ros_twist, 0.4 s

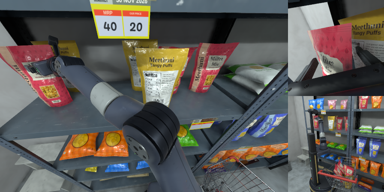R 338 706 1467, 27 96 -11, 96 -27 1, 105. Base. Head 13 38. Camera 25 176 1615, 77 18 -61, 23 -97 0

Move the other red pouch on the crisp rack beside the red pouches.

twist: {linear: {x: -0.011, y: 0.038, z: -0.004}, angular: {x: 0.00, y: 0.00, z: 0.00}}
gripper: {position: 0.054}
cmd_vel: {linear: {x: 0.000, y: 0.000}, angular: {z: 0.000}}
head: {pan: 0.00, tilt: 0.00}
